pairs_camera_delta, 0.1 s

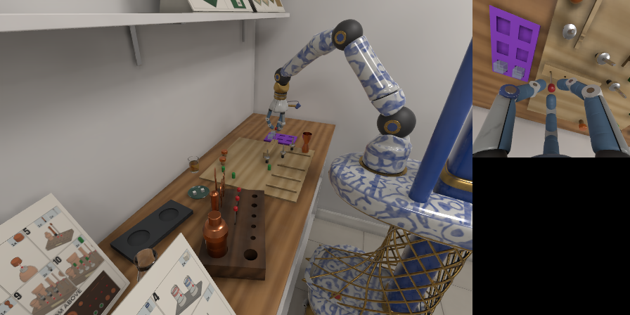R 202 -155 1268, -3 84 55, -57 44 -69, 22, tips 0 -18 146, 17 10 146, -17 10 146. Base. Camera 616, -1 -87 -49

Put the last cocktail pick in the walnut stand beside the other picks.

position x=+0 y=+2 z=+1 grip=-1 thumb thumb_x=+0 thumb_y=+1 thumb_z=+0 index index_x=+0 index_y=+0 index_z=+0 middle middle_x=+0 middle_y=+0 middle_z=+0 | base forward=+0 left=+0 turn_left=+0.0
